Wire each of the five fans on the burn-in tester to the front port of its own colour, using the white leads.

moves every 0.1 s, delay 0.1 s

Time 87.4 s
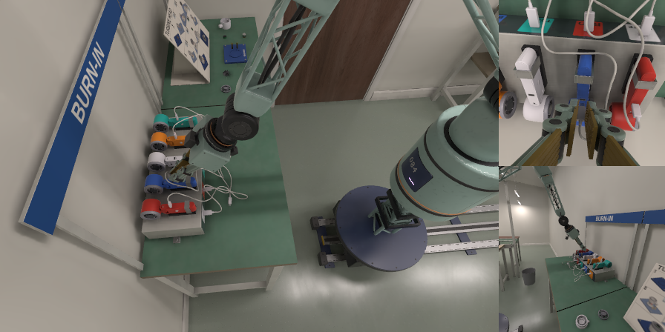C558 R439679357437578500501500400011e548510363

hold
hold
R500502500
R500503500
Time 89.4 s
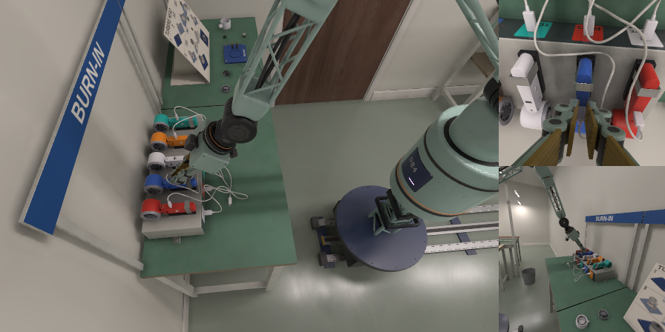C558 R438683358438578499501499400014e546512363

R500499500
hold
hold
hold
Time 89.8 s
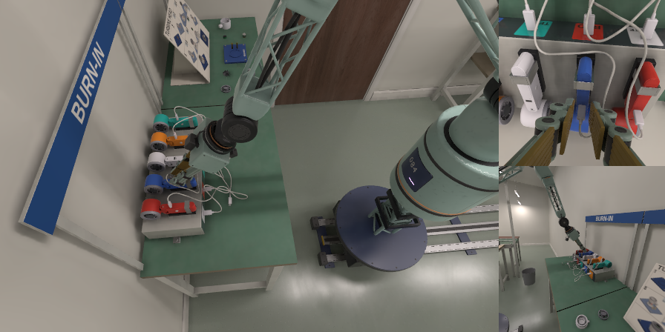C558 R438682358437578499501499400025e546512363

R505495501
R510488501
R517477501501499500500
R522473501502495500505
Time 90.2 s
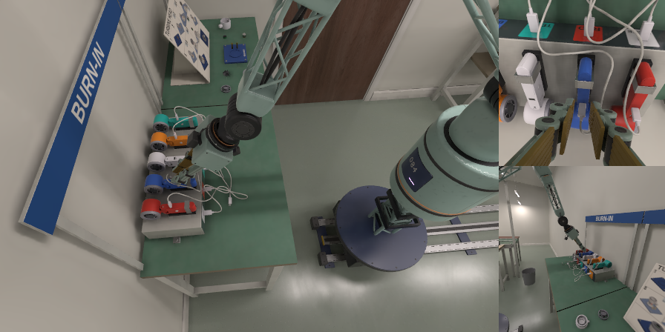C558 R441679358437578499501500400025e548510363

R525476502507486501500
R524484502512476502500
R521492500516468503500
R520496500518463504500
